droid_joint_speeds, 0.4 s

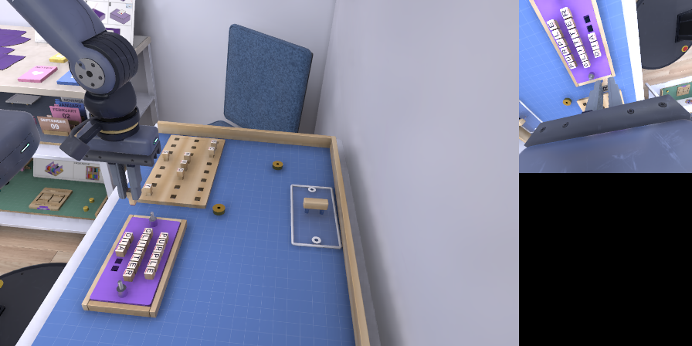R joints 6 37 102 0 41 -96, 448 -42 105, -1 0 -100, -100 -1 1, 12. Torso joints 538. Base. Camera 689 -509 518, -4 80 -60, 100 8 5

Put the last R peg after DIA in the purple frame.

[0.48, 0.14, -0.15, 0.00, 0.01, -0.47, 1.00, 0.000, 0.000, 0.000, 0.000]
